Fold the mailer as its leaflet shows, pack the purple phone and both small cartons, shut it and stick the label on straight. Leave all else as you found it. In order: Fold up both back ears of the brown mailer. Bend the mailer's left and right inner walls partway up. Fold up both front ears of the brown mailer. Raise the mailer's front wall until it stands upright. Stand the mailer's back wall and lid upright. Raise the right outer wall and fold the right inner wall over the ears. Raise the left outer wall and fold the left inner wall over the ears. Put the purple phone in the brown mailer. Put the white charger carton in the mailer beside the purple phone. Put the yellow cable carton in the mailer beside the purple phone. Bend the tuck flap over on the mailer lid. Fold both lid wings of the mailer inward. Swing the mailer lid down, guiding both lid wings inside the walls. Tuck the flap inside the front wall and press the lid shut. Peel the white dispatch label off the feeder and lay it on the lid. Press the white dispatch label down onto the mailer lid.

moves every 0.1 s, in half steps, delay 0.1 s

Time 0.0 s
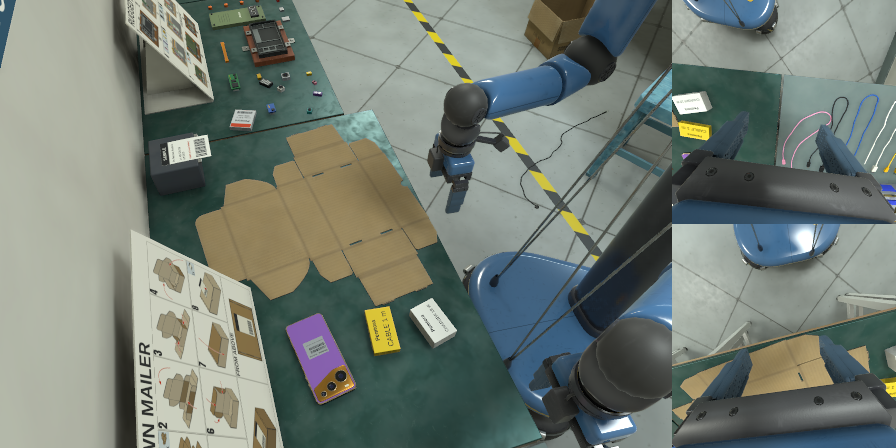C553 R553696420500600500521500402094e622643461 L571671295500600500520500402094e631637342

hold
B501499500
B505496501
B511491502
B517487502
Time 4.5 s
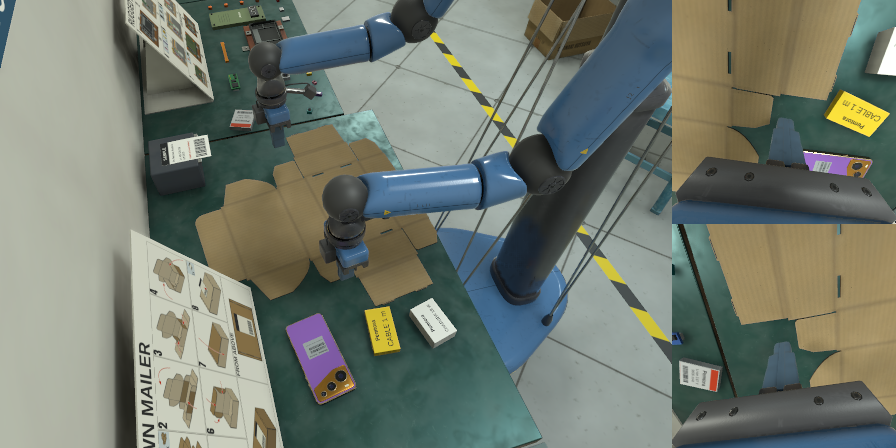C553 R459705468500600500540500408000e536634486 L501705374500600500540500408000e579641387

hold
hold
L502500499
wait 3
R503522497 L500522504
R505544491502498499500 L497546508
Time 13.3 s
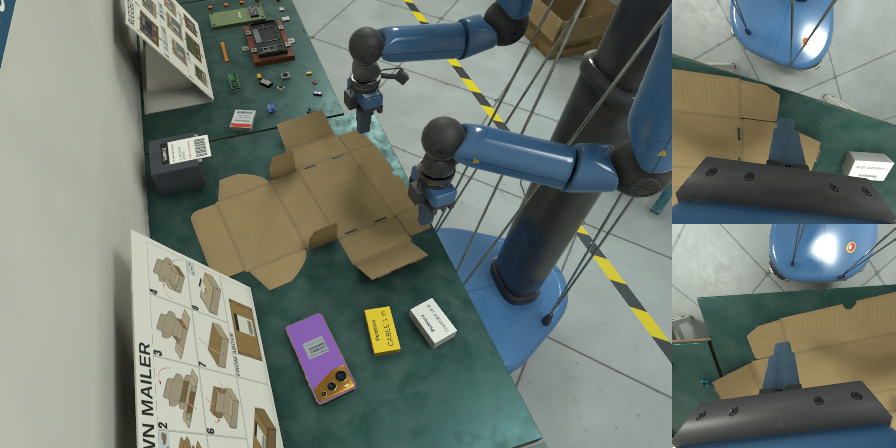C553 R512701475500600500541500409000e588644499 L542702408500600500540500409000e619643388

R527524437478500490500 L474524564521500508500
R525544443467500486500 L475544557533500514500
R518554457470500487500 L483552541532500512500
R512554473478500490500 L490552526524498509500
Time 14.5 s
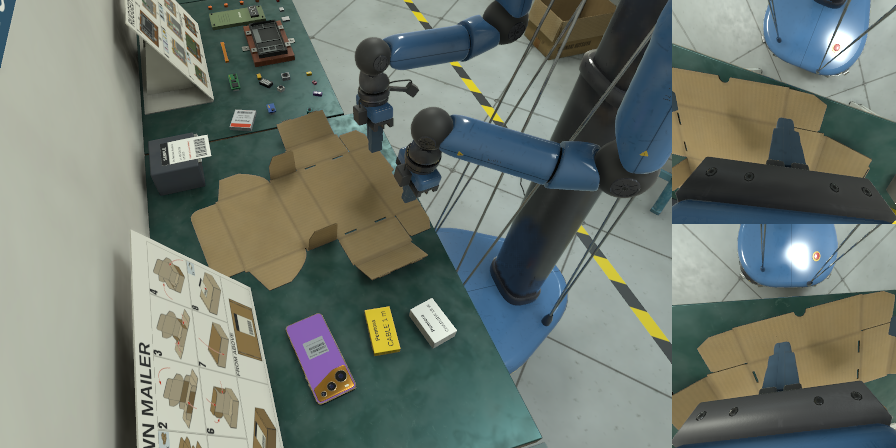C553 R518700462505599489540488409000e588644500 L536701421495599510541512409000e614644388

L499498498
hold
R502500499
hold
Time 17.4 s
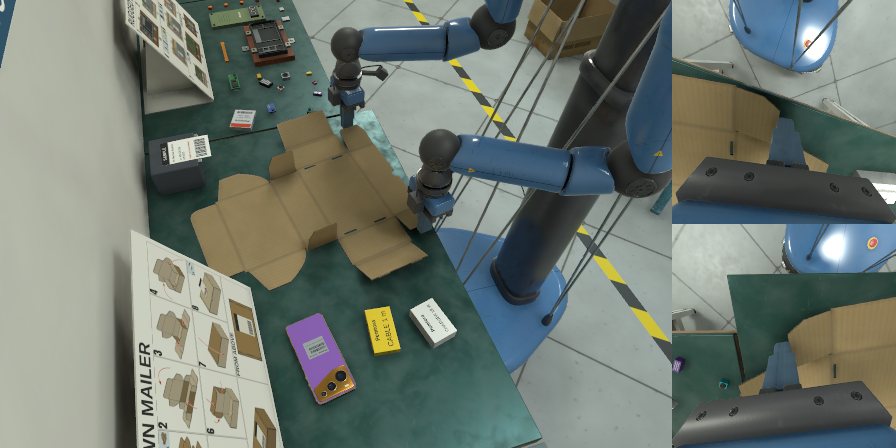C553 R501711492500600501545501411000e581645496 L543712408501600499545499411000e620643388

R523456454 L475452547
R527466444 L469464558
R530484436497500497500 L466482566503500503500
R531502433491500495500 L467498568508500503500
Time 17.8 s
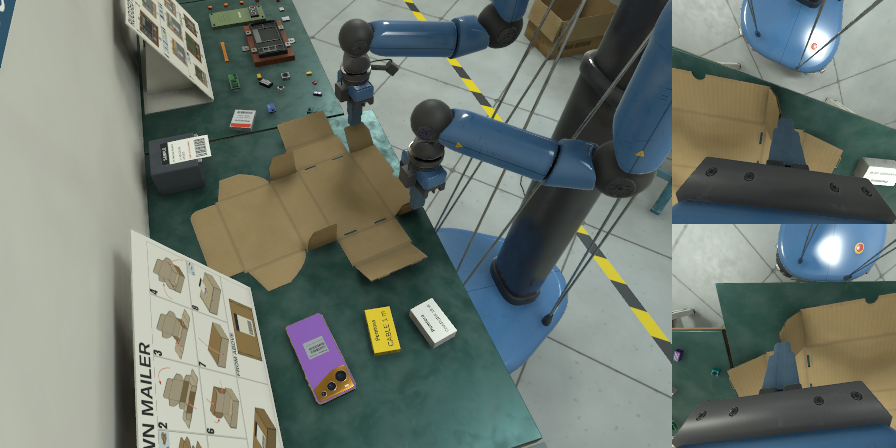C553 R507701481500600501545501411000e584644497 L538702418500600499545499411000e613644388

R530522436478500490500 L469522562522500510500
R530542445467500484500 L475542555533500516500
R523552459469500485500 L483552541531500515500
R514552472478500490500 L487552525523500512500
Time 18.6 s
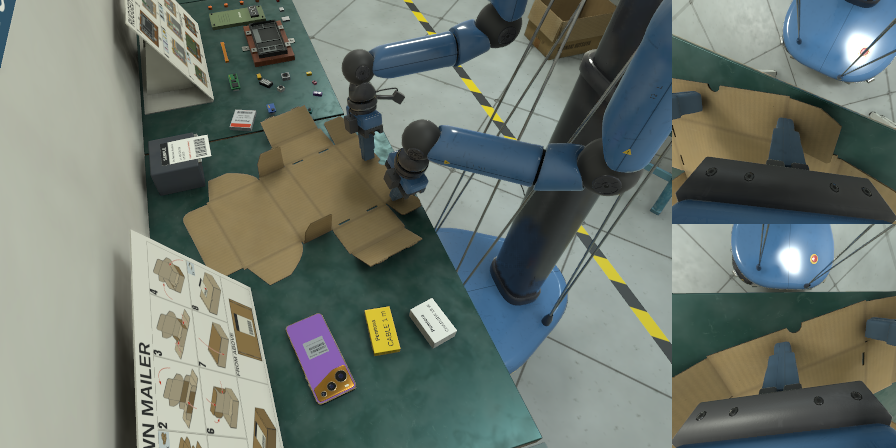C553 R515715465512597477544475414000e584644497 L530715434489597523543525414000e609644390

R489424520519500509500 L512426479481500491500
R483412536533500516500 L518414463467500484500
R488442527525500511500 L514440472475498487500
R496480511 L504478489
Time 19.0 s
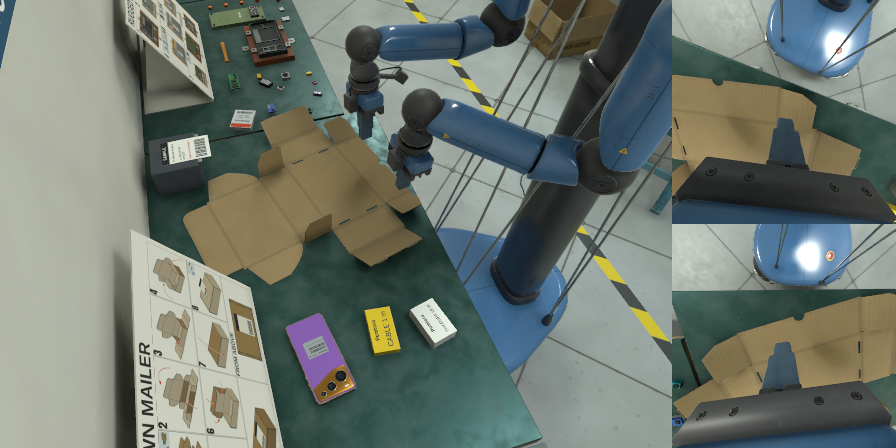C553 R512699470504600492545491411000e586644498 L532699429495600508545509411000e608645390

R499498503503500501500
hold
hold
R482502523500498500500 L506500493
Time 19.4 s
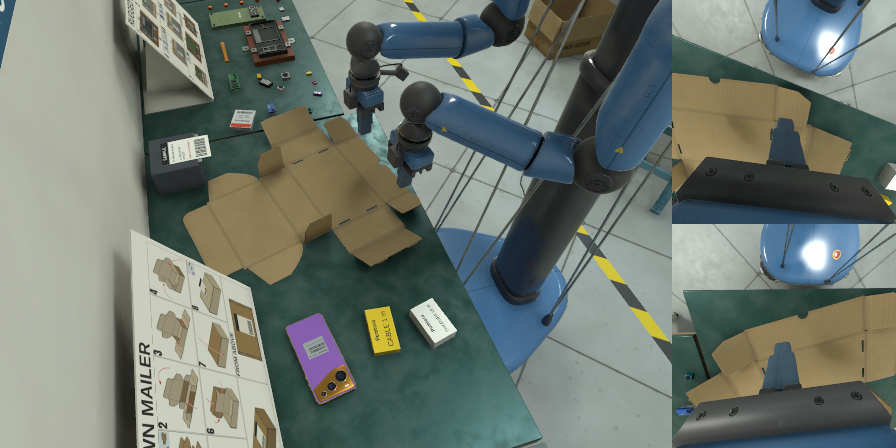C553 R512698471503600494545493411000e586644499 L533698429497600506545507411000e607645391

R461504550503496501500 L510502484497498499500
R445506571503494503500 L511504482497496499500
R433506585505492502500 L512504479497494497500
R430506593506492504500 L522510461494490496500
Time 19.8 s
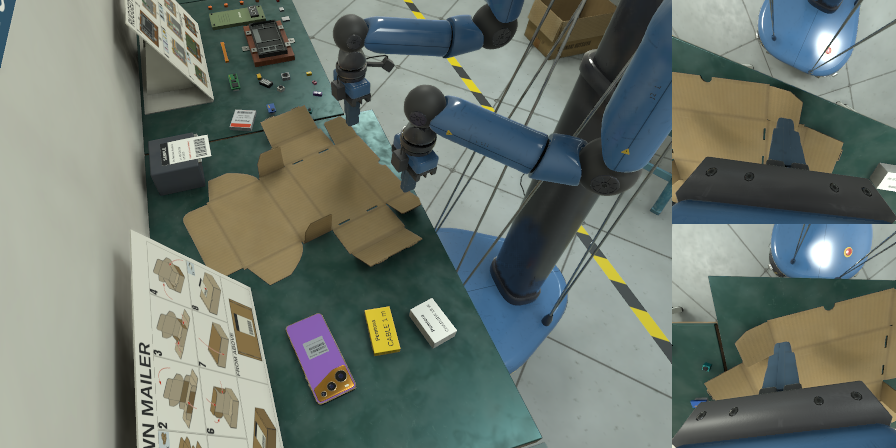C553 R503699482502600496548495413000e582645497 L535699426498600505547505412000e609645390

R433512590506494504500 L531520448491488495500
R449534567505494502500 L527536459492492497500
R468554541 L514550478
R486556517 L502550495
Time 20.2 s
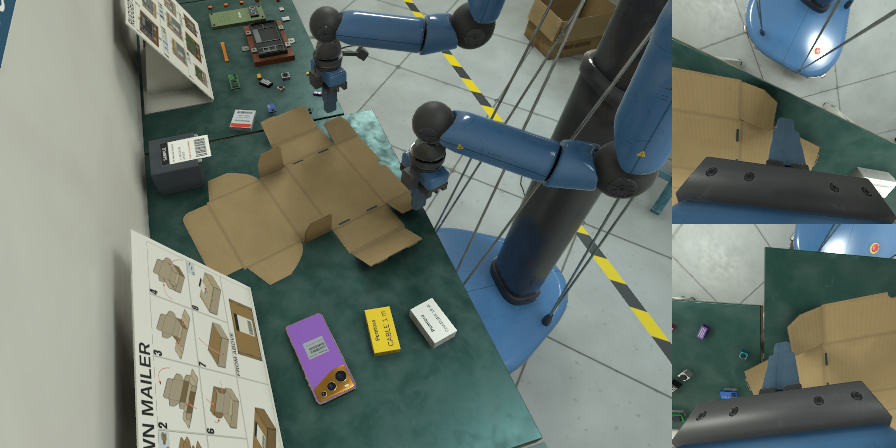C553 R490705499501600499552499415000e570644496 L540705417500600500553500415000e614644388

R500546500 L498542505
R507524490501500502500 L494522511
R510500484 L491500515
R513472476 L486474522
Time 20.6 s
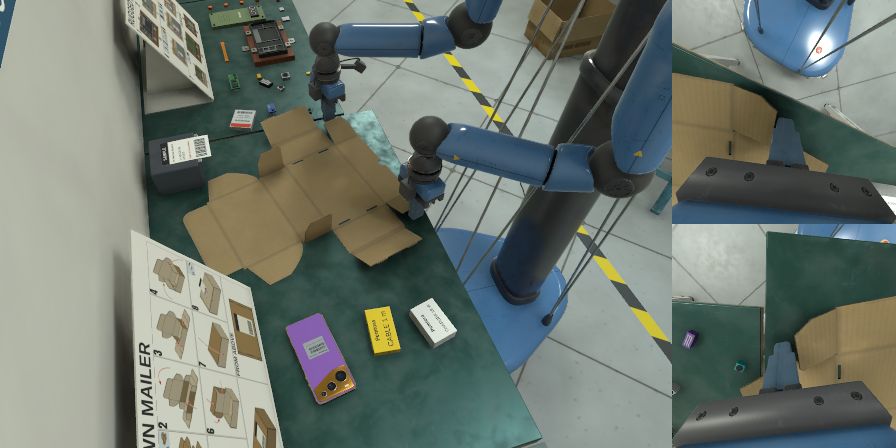C553 R489713499501600499553499415000e568644496 L540712418500600499553499415000e613644388

R517456470 L483456530
R525456458 L475454542
R530466449 L469462552503500501500
R535482442497500499500 L464480560
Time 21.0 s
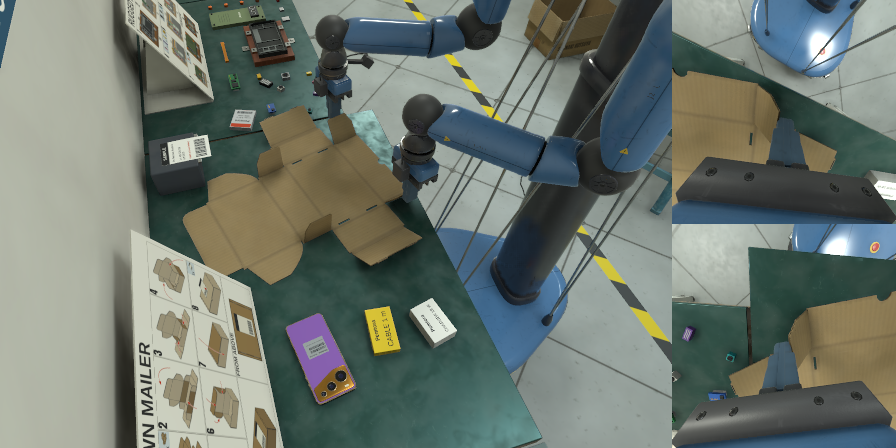C553 R494704491500600500553500415000e573644496 L535704425500600499553500415000e608645390

R536496440494500496500 L465496562506500504500
R535520442481500487500 L466518560520500511500
R532540446469500481500 L469538553532500516500
R525550458470500483500 L475550538530500517500
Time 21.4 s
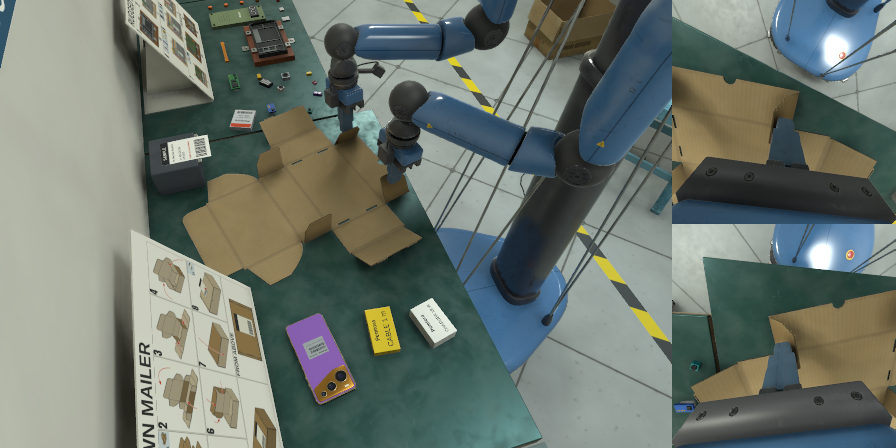C553 R501704480504600494553492415000e577645496 L528704437496600506553507415000e600644394

R516550473480500489500 L485552524521500512500
R509538485489500494500 L493542514510500508500
R504520494 L496524506503500503500
R501488497 L499490503
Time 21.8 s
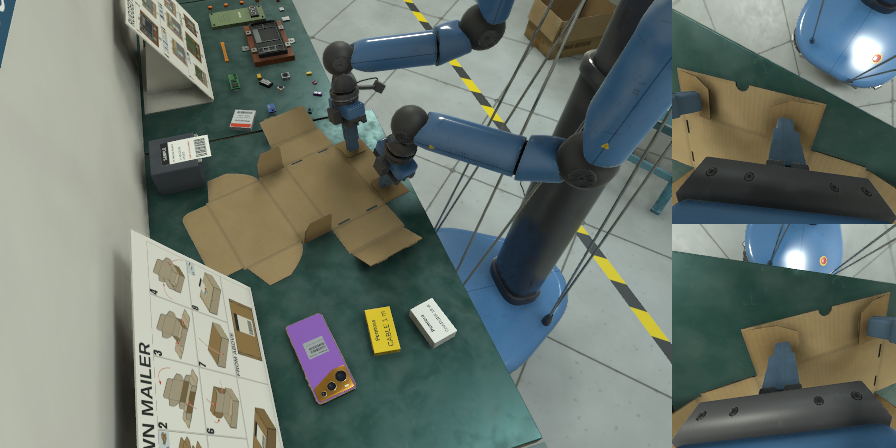C553 R505715473514596478551474418000e575645496 L524715443486597521551526418000e601645394

R500460500503500503500 L502458499497500499500
R489428518518500511500 L511426482482500490500
R479414536532500518500 L519414465469500481500
R486440526524500513500 L516440473476500485500
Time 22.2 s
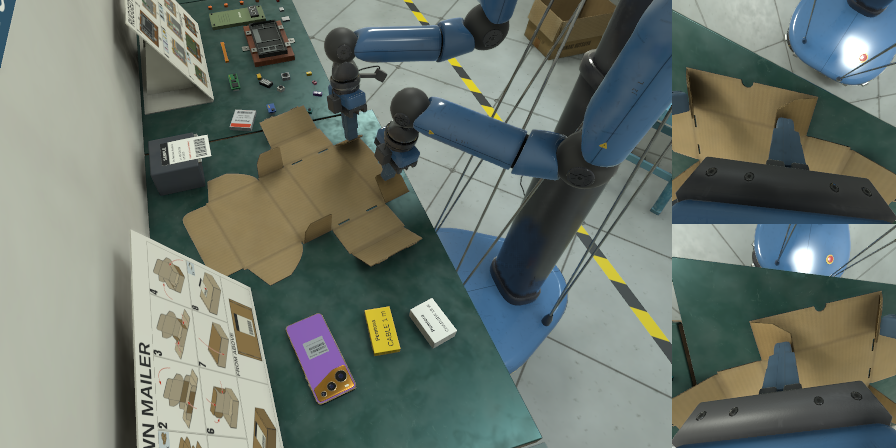C553 R503704476508599487552484416000e577645496 L525703441491599513552516416000e601645394

R496478511509500505500
L501498497
hold
hold
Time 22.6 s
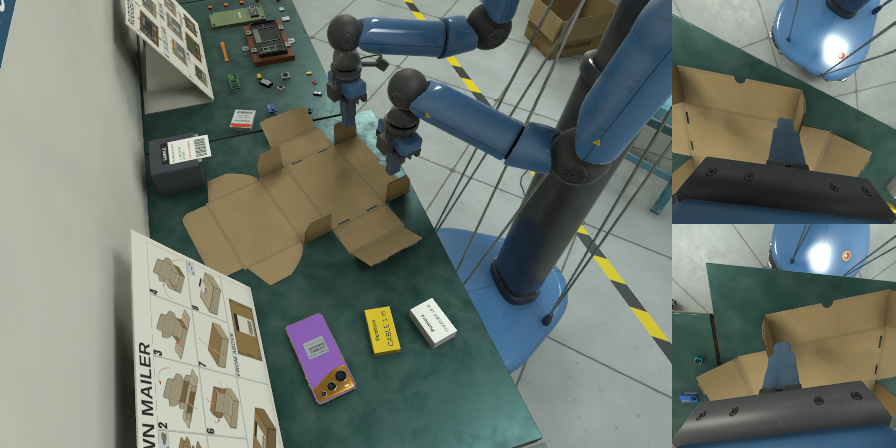C553 R502699478504600494553493415000e579645496 L527698439496600506553507415000e598644395

hold
R498500501
hold
hold
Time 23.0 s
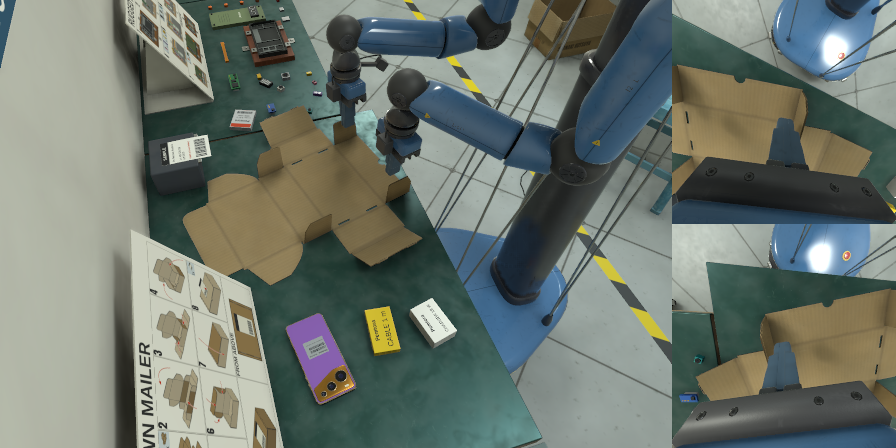C553 R502699478504600494553493415000e578645496 L527698438496600506553507415000e598644395

hold
R511498500501484502540 L483498497498516501540
R523498498502466504540 L466496493498534501540
R534498498502450504540 L453496488497550499540
R539498500503440503540 L443494486496560500540
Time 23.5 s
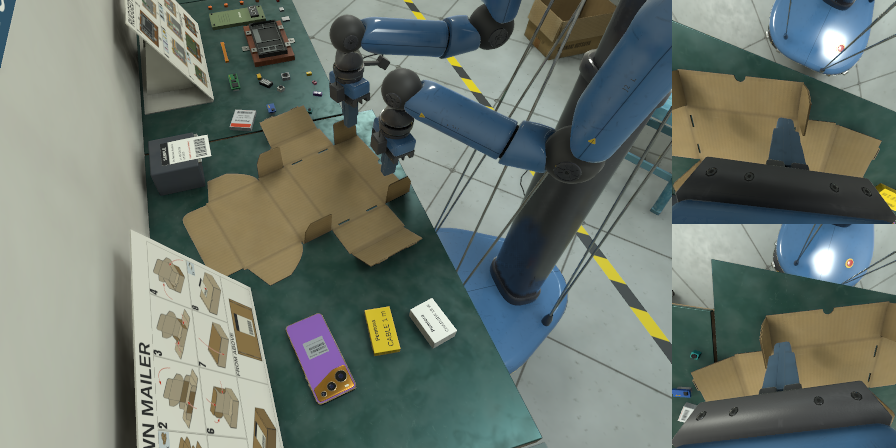C553 R504698478503600495563494422000e581645496 L523698438497600506542506409000e596644397

R542496501503436503540 L439494486496564502540
R543496498502436504540 L437494487496564502540
R543498498502434504540 L437494487496566500540
R544502500502432504540 L439494486496566500539
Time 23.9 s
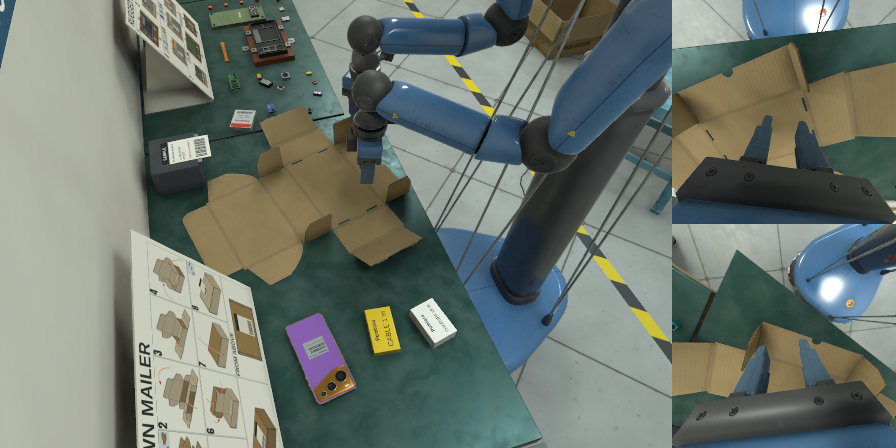C553 R512698478503600498589497454042e589644499 L512697435499600504502504400033e584642401

R544514500502434504530 L439494486496564502500
R546528499501438502500 L438494484496566502500
R548540498499438498500 L436504485496568502500
R548546498501436497500 L437520487498568501500
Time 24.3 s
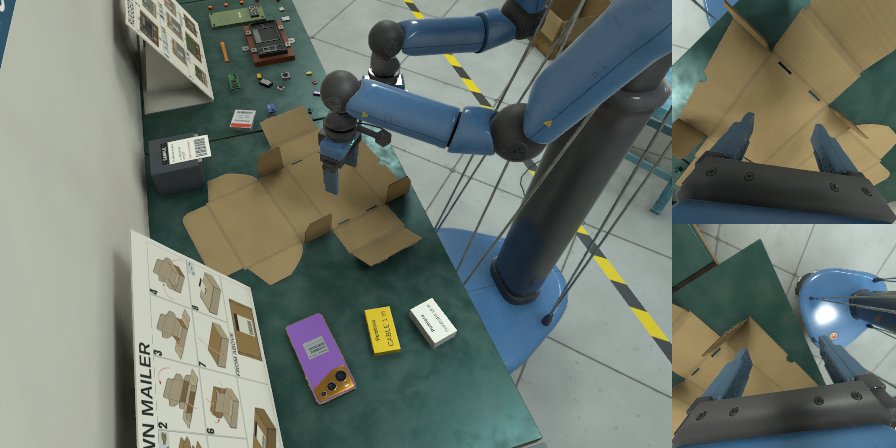C553 R523701478500600500600500509094e599642503 L496696431500600501448501414080e572637403

R542544501502442499500 L444552488498554501500
R536540501499452498500 L452580491498538501500
R517540499499472498500 L471578494501522502500
R503540497 L486560498501512502500
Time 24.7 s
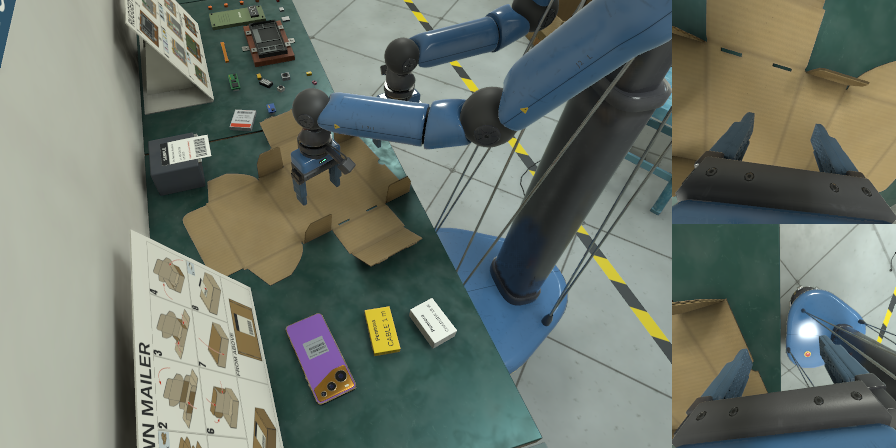C553 R532710478502600501587498550094e605640506 L484707428501600500418500442080e558630406

R493528494 L496548500
R491516495 L498540501
R491506495 L502524499
R490502493
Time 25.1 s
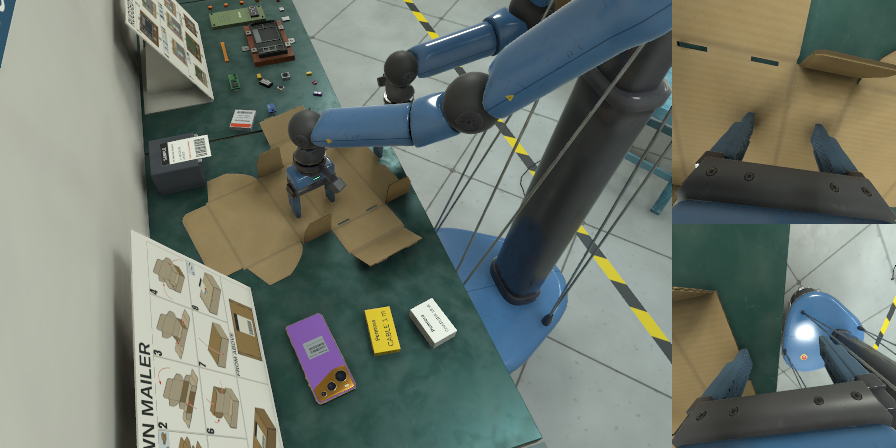C553 R532717478502600501585498553094e603640506 L482716428500600500415500447079e551625407

R489494494
R489484496
R487470495
R481462493
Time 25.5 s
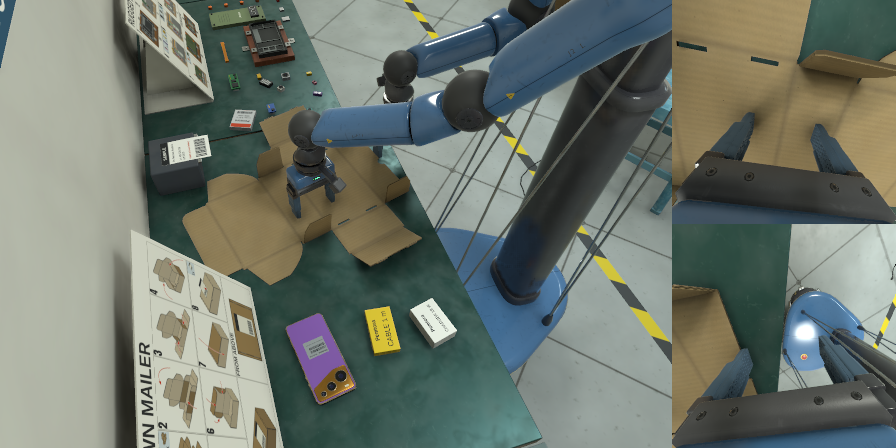C553 R532715477502600501585497553093e602641506 L482716428500600500415500447079e551625407

R472454486
R462450480
R451452474 L504524500
R443460467
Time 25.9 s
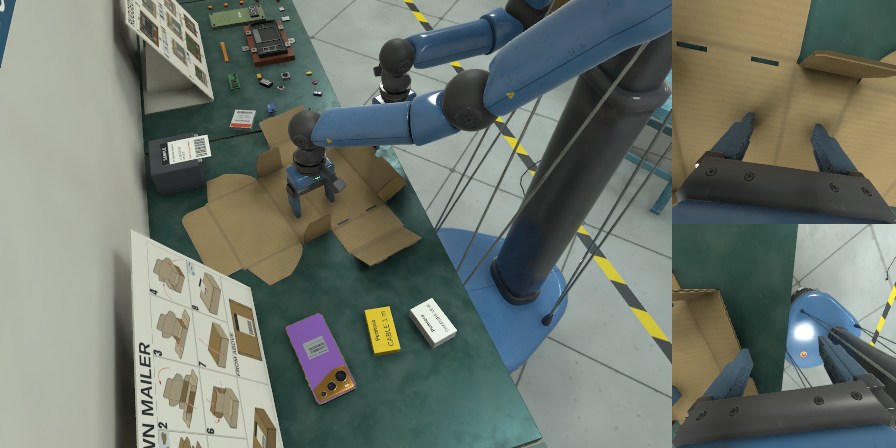C553 R529707475503600502585496553092e599642505 L482716428500600500415500447079e551625407

R438474465
R441488467
R460482479
R478474490
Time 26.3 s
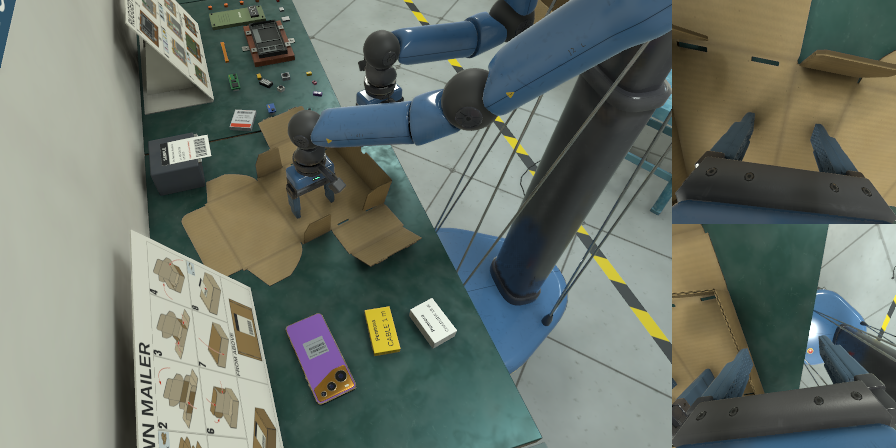C553 R518700469502600501585498553093e589644501 L482716428500600500415500447079e551625407

R474494486499500503500
R465528481497500503500
R467560484
R478572490
